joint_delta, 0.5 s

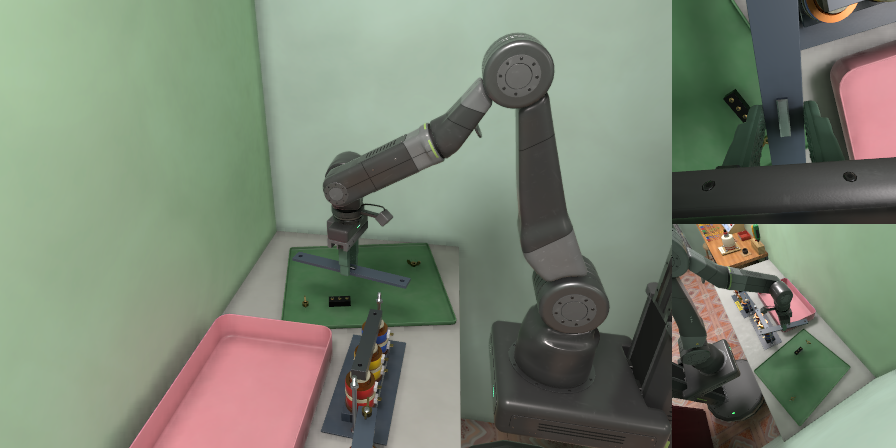R joints 1 27 92 0 60 13, 501 -72 196, 0 -1 -100, 23 97 -1, 32. Torso joints 431. Base. Camera 313 817 795, 21 -86 -48, -97 -22 -3

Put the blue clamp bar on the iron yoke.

R406441545503515936490
